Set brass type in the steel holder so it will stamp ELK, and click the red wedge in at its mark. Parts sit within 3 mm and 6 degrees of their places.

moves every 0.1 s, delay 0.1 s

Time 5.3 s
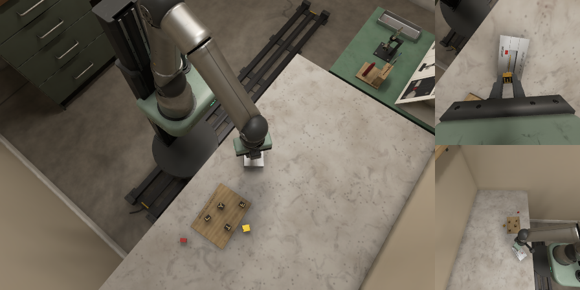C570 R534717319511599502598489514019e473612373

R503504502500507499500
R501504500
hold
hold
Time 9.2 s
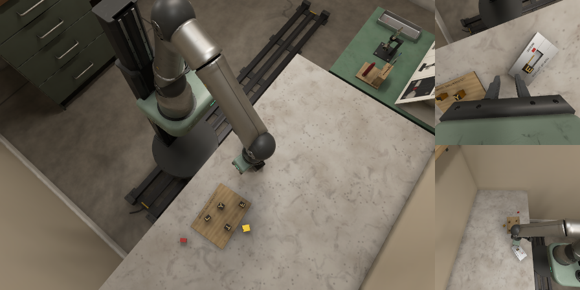C570 R527718309493599508573500568032e479615363

R484500480501462502500
R485500479501462502500
R486500479500462502500
R487500480499462502500
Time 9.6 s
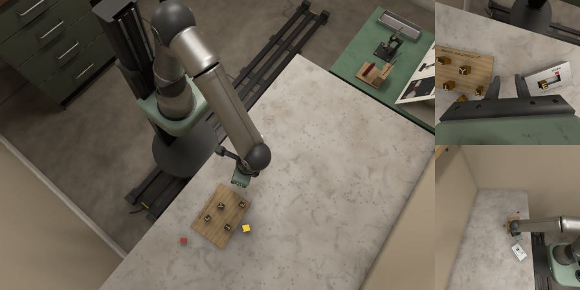C570 R520718300486599504524499597032e479616360

R486500480499462503500
R487500479499462503500
R488499480499462504500
R488499480497462504500
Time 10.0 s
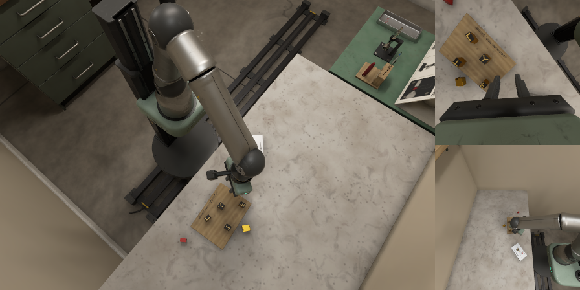C570 R514718291483598494466500594032e478616358

R488499480496462504500
R488499481495462505500
R489499482492462505500
R489499482490462504500
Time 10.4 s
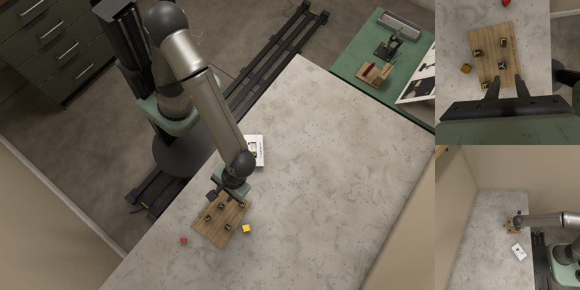C570 R509718282484596479419500559032e475615359

R489499482488462504500
R490499483487464503500
R491498486487470500500
R493499489488475499500
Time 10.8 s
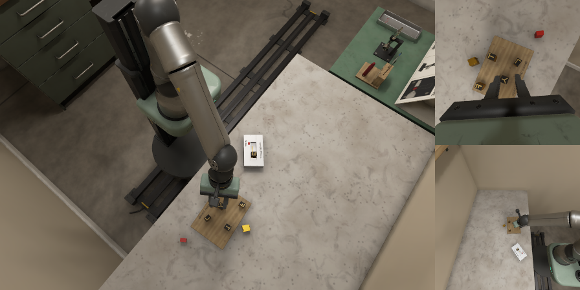C570 R504717274498590457400500505032e470613365

R494500491489478498500
R495499493491482498500
R496499496494489499500
R498500498497494499500
